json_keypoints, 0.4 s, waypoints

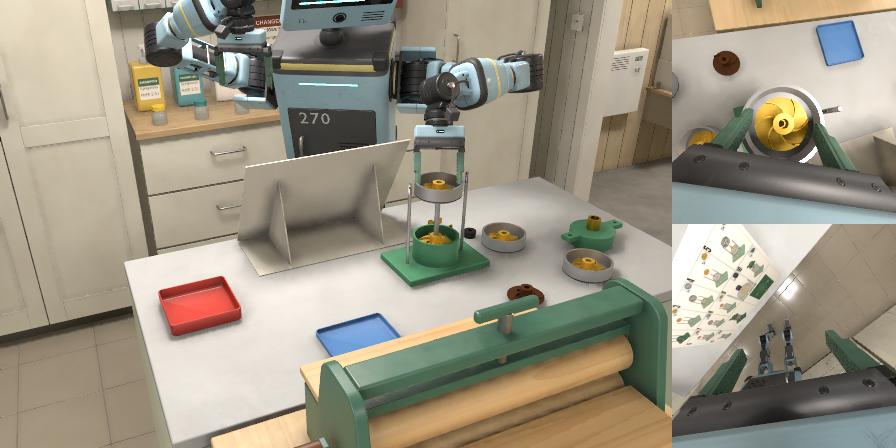R 403 -160 397, 0 0 -100, 0 -100 0, 110. L 552 331 220, 50 5 -87, 13 -99 1, 83. Base. Camera 1927 348 794, -88 -16 -45, -18 98 -2
{"right": {"points": [403.1, -159.9, 517.4, 403.3, -94.5, 397.6, 402.9, -224.5, 397.2]}, "left": {"points": [492.1, 324.9, 323.8, 558.4, 280.6, 220.5, 544.9, 382.4, 219.2]}, "base": [0.0, 0.0, 0.000]}

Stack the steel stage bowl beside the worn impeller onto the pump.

{"right": {"points": [401.9, -159.9, 517.9, 402.1, -94.5, 398.1, 401.8, -224.5, 397.7]}, "left": {"points": [490.2, 323.7, 312.7, 557.7, 274.9, 209.6, 542.4, 386.3, 208.2]}, "base": [0.2, -0.3, 0.000]}
